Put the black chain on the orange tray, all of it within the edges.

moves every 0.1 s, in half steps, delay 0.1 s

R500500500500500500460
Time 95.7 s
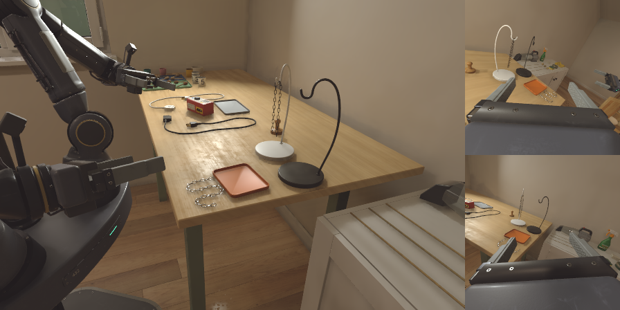C527 R467560351576507565562464431110e364504314 L448560467584507447450472418110e370507445

R507500512500500502460
R515500531500502506460
R527500557498504510500
R536500578499506512500
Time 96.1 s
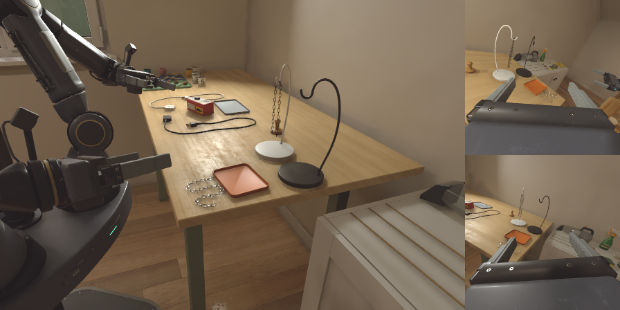C527 R469560355576509564563465430102e365504313 L448560467584507447450472418110e370507445

R542500590499508514460
R545502596499508516500
R536502584499506514500
R525502563499504512500
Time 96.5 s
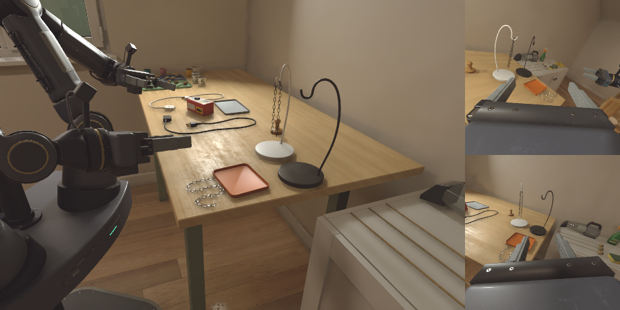C527 R478560374578518560563471428055e375504309 L448560467584507447451472418110e370507445

R518500549498504508500
R518500543500502508500e537496514
R518502543500502508500e531492529
R516500535500502506500e520490537
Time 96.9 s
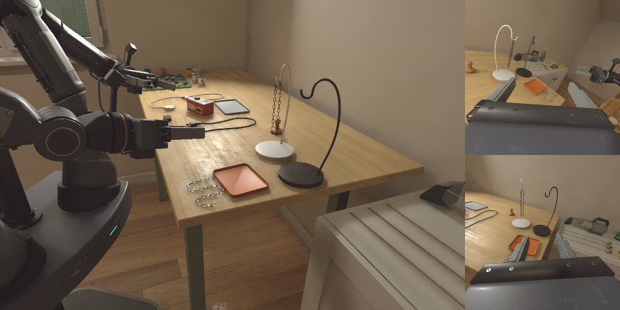C527 R483561385578523559563475426055e385504310 L448560467584507447451472418110e370507445

R511500527500502504500e510488542
R509500524500502504500e504488542
R509498526e502490542
R511498525498502504500e504492540
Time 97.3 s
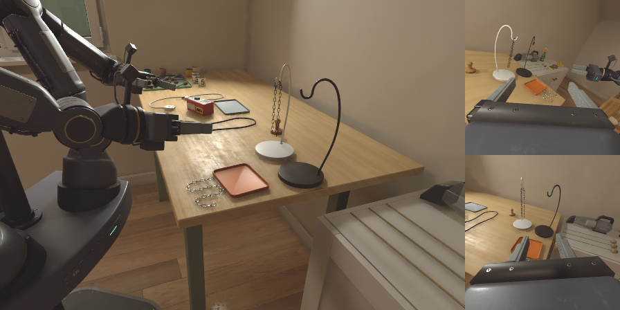C527 R486561391578526557563478425055e388501318 L448560467584507447451472418110e370507445

R511498524498502504500e504494538
R511500524500502504500e504496536
R514502533500502506500e506496548
R527500559498504510500e512496580
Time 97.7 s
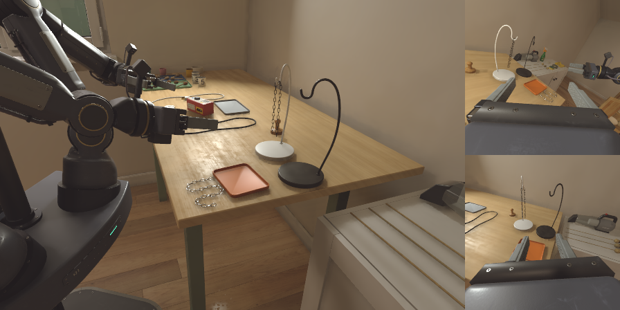C527 R488561396578529556562479425055e389500327 L448560467584507447450471418110e370507445

R538500586499506514500e517498605
R543500598499508516500e523506609
R541500596499508516500e527514597
R541500594499506514500
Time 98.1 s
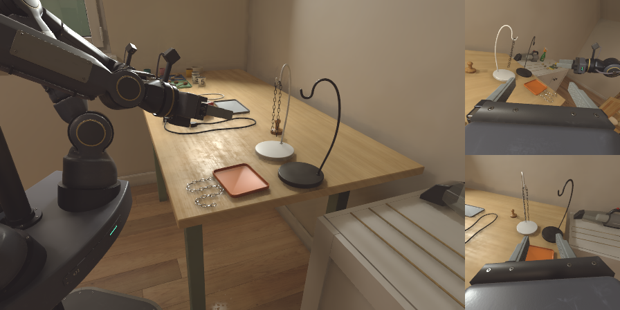C527 R496561415576538552561485422055e392500346 L448560468584507447451471418110e370507445

R542502594499506514500
R546504594501506514500e563528555
R548504594501506514500e578534542
R552506590499506514500e592542532
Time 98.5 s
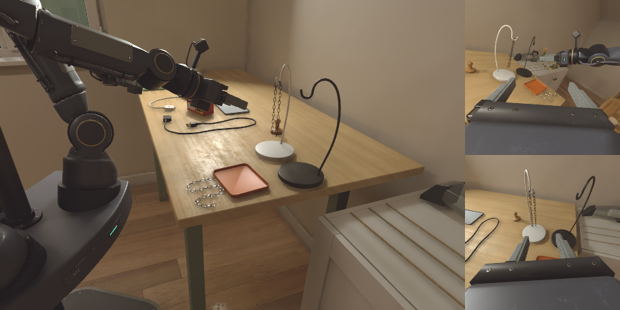C527 R506562435574546549559490420055e402505361 L448560468584507447451471418110e370507445

R556510587499506516500e603556529
R562514577501508518500e606570533
R563516567501508518500e598580541
R552516548501506514500e574574537
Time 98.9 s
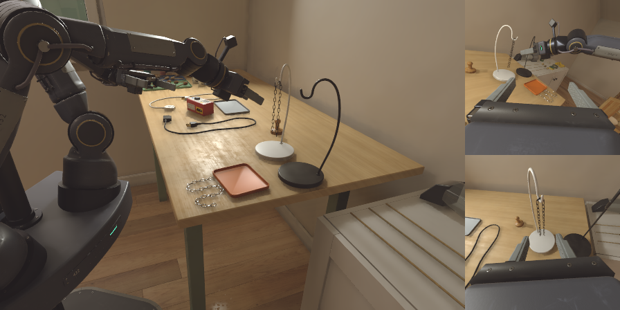C527 R518565453570556544555497416055e423517369 L448560467584507447451471418110e370507445

R539514530500504510500e555560527
R523506511e529534513
Re508510504
R498498498500500500500
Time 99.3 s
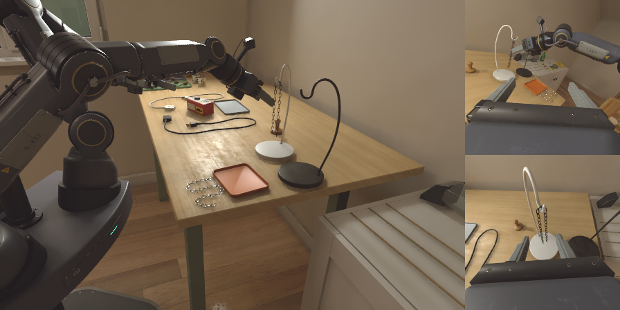C527 R525567459568560542553500415055e435529374 L448560467584507447451471418110e370507445

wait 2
R498498498
L498498498
R496496496
R496496496
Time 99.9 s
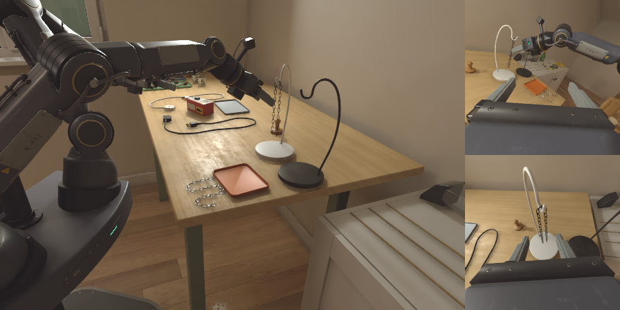C527 R525567459568560542553500415055e435529375 L448560467584507447450471418110e370507445

hold
hold
R512510505
R527524515
